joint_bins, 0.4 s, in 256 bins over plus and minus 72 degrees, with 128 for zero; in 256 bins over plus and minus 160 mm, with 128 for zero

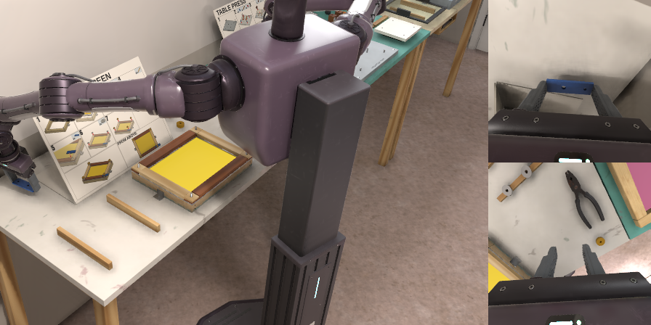R joints 100 64 -114 98 -75 2 -42, 469 -356 165, 0 0 -100, -25 -97 0, 42. L joints 80 49 -120 44 -48 34 33, 561 479 45, 11 -23 -97, 90 43 0, 75. Torso joints 824. Base. Camera -779 837 1131, 59 -53 -61, -62 -78 7

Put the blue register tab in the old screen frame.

128 128 128 127 128 128 128 97 141 166 136 184 118 100 131 150 128 128 128 128
